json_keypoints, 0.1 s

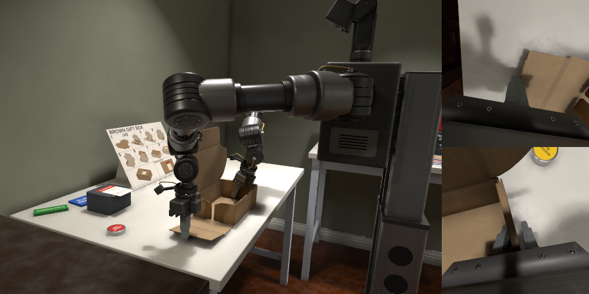R 475 -132 29, 39 -13 -91, -7 -99 11, 27. L 481 294 31, 0 0 -100, -1 -100 0, 0. Base. Camera 53 1060 476, 38 -91 -19, -92 -39 4
{"right": {"points": [427.4, -116.8, 138.5, 476.3, -109.2, 26.7, 473.1, -155.6, 32.0]}, "left": {"points": [481.1, 293.2, 151.3, 481.3, 283.8, 31.3, 481.5, 303.8, 31.4]}, "base": [0.0, 0.0, 0.000]}

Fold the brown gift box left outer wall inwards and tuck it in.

{"right": {"points": [427.0, -118.4, 131.1, 478.9, -111.0, 20.6, 475.6, -157.3, 25.9]}, "left": {"points": [477.2, 281.5, 174.2, 481.9, 271.1, 54.3, 482.1, 291.5, 54.3]}}
